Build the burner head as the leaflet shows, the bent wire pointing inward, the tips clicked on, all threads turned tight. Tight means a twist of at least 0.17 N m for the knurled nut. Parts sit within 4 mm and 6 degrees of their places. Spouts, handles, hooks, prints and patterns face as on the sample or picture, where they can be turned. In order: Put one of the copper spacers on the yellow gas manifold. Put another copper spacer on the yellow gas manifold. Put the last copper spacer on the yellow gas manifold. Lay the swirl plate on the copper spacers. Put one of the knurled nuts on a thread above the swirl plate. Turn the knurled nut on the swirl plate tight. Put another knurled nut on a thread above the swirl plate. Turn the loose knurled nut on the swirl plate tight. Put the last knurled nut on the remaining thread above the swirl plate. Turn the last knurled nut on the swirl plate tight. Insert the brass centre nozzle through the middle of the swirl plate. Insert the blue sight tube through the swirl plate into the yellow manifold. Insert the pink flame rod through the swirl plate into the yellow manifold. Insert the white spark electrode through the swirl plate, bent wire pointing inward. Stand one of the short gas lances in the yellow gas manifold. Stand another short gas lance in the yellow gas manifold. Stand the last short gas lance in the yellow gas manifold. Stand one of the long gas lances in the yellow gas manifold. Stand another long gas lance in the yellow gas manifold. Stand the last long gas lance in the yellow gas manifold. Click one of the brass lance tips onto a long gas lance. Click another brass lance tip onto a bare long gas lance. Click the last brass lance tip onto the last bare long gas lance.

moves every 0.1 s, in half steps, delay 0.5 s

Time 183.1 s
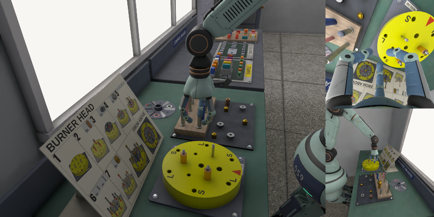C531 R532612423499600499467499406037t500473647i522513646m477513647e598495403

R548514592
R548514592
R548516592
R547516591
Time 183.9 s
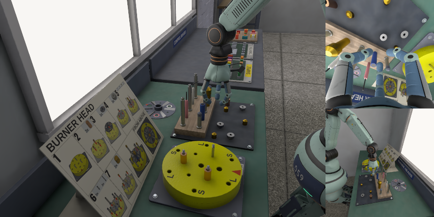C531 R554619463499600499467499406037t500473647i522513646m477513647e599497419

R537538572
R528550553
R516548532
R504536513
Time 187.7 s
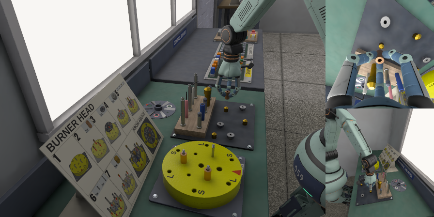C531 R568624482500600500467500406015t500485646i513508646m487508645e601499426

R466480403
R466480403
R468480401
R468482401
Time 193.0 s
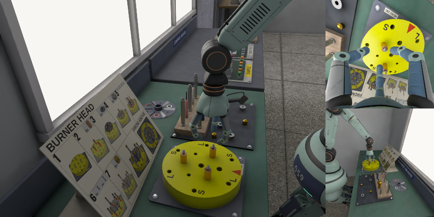C531 R536614406501600500458500409055t500465646i531518646m470517646e601493397

R452492600501520501500
R452494600503520500500
R452494600503518500500
R453494599501518501500
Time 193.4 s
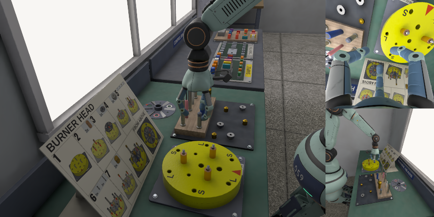C531 R527607427501600499445500416055t500465646i531518646m470517646e596496404

R452494600501520501500
R452496600501520501500
R452504598501518501500
R453512596501518501500
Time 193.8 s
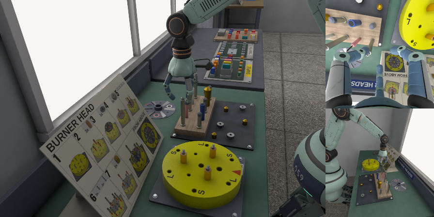C531 R516605449501600499434500425055t500465646i531518646m470517646e586503414

R455524592501518501500
R458538586501518501500
R464554575501518501500
R468566563503518503500
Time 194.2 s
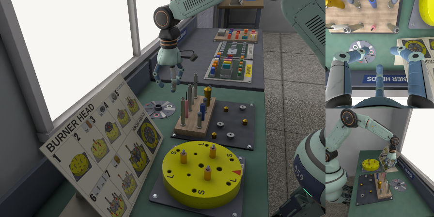C531 R506604471501600499424500436055t500465646i531518646m470517646e576515426

R476578547503516503500
R482584533501516501500
R487584521501516501500
R493582512501514501500
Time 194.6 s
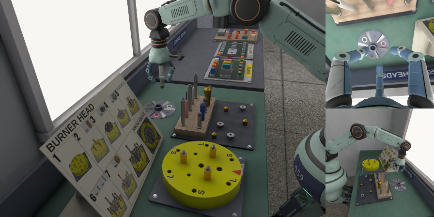C531 R498613490501600499415500447055t500465646i531518646m470517646e567534440

R496566507501510501500
R497542503501508501500
R500520500
R500506500
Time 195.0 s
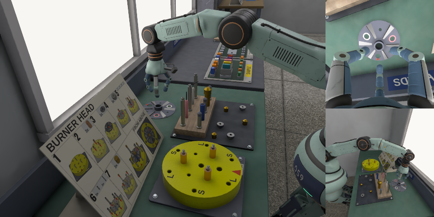C531 R494630498500600500409500458055t500465646i531518646m470517646e563552446

hold
hold
R500510497
R502522496
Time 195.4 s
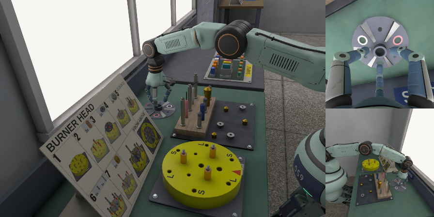C531 R493641499500600500407500463055t500465646i531518646m470517646e561557448

R501524499
R500520500
R500512500
hold
hold
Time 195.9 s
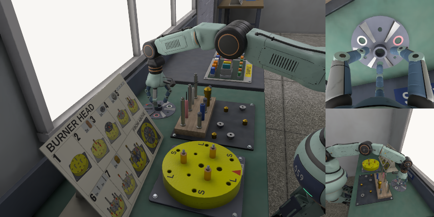C531 R493642498500600500407500463055t500465646i531518646m470517646e561557447

hold
Rt500504500i497498500m504498500
hold
Rt500504500
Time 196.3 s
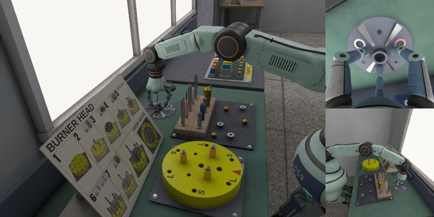C531 R494646498500600500407500463055t500465646i531518646m470517646e561559448

Rt500504500i497498500m504498500
Rt500504500i497498500m504498500
Rt500504500m504498500
Rt500504500i497498500m504498500
Rt500504500i497498500m504498500
Rt500504500m504498500
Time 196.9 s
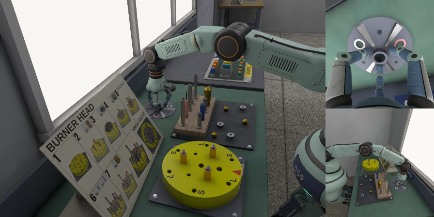C531 R494646498500600500407500463046t500469646i528516646m473515646e561559448

Rt500499500i497498500m499500500
Ri497498501m499500500
Rt500505499i495497499m506496498
Rt500516494i484491492m519489491
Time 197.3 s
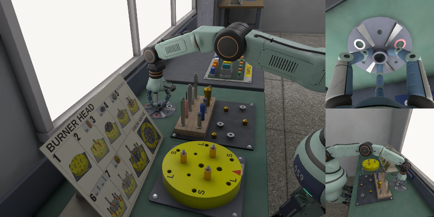C531 R494646498500600500407500463037t500474646i524514646m478513646e561559448

Rt500521491i478487487m525485486
R500492500500502500500
R499476499500508500500
R499448499500520500500t500519491i477487487m524486486
R501422499500536500500t500522489i474486484m527484483
R503402494500548500500t500524487i471484481m530483480
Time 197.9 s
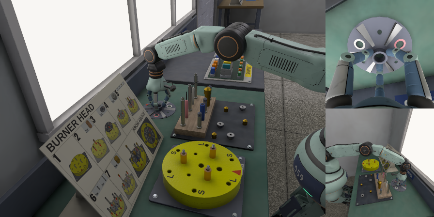C531 R494646498500600500407500463032t500476646i521512646m479512646e561559448

R505394487500554500500t500525487i470484480m531482479
R509396475500556500500
R514402459499556501500i470483480
R522412444499554501500
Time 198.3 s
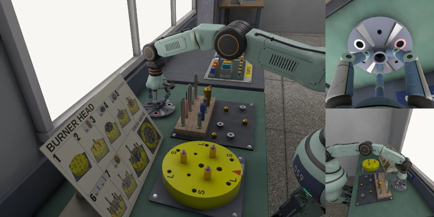C531 R493639498500600500403500474032t500476646i521512646m480512646e562554447

R526424429500556500500
R530442415499558499500
R533460406499556499500
R534474405500556500500
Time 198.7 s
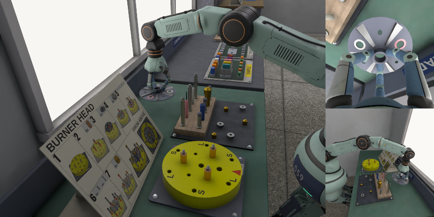C531 R495615493500600500402500519031t500477646i521512646m480512646e565539442

R536486401500558500500
R536494401497556500500
R534498399497556500500
R533498401500556500500
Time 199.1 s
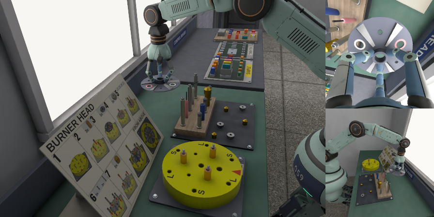C531 R500603478500600500416500554031t500477646i521512646m480512646e573519429

R536500398500558500500
R537500399497558500500
R536498401497556500500
R533500401499556499500i470484480m532483478
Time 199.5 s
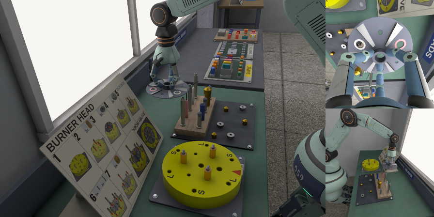C531 R508601454500600500450500587031t500477646i521512646m480512646e582506416

R533502401499556499500
R533504403499556501500
R533508406499554501500
R533516409497554500500
